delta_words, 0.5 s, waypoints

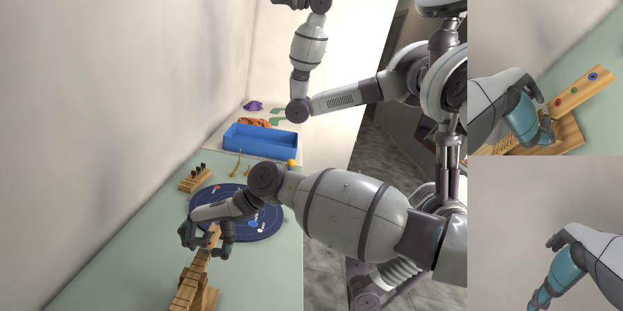R 70 -166 1183, -89 6 -44, -45 -5 89, 119, tips 21 -14 152, 30 130 154, 6 130 155. L -28 494 502, -13 97 -22, 98 9 -19, 21, tips 24 -29 133, 25 -86 135, 9 -54 86. Base. Camera 624, 4 41 91, 100 -10 0

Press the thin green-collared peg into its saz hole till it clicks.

R right 0t500500500i500500500m500500500 L up 11 close 3t500498500i500501500m500500507
